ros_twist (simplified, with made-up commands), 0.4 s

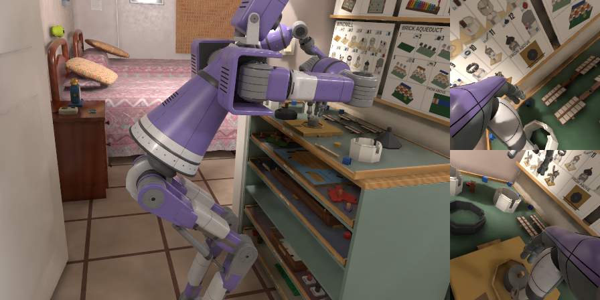R 486 128 877, 0 4 -100, 87 50 2, 50, tips 15 14 125, 24 79 125, 6 79 125, -10 41 61. L 605 337 996, -1 0 -100, -99 16 1, 96, tips 15 10 124, 24 -104 124, 6 -104 125, -10 -40 66. Base. Camera -306 -1131 1235, 30 89 -35, 95 -30 5

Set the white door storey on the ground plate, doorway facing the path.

right_twist: {linear: {x: 0.031, y: -0.132, z: 0.104}, angular: {x: -0.04, y: 0.00, z: 0.19}}
right_gripper: {position: 0.051}
right_thumb: {thumb_x: 0.000, thumb_y: 0.000, thumb_z: 0.000}
right_index: {index_x: -0.002, index_y: 0.003, index_z: 0.000}
right_middle: {middle_x: 0.000, middle_y: 0.000, middle_z: 0.000}
right_ring: {ring_x: 0.000, ring_y: 0.001, ring_z: 0.006}
left_twist: {linear: {x: 0.061, y: 0.084, z: -0.176}, angular: {x: -0.01, y: 0.00, z: -0.15}}
left_gripper: {position: 0.096}
left_thumb: {thumb_x: 0.000, thumb_y: 0.000, thumb_z: 0.000}
left_index: {index_x: 0.000, index_y: 0.000, index_z: 0.000}
left_middle: {middle_x: 0.000, middle_y: 0.000, middle_z: 0.000}
left_ring: {ring_x: 0.000, ring_y: 0.000, ring_z: 0.000}
cmd_vel: {linear: {x: 0.000, y: 0.000}, angular: {z: 0.000}}
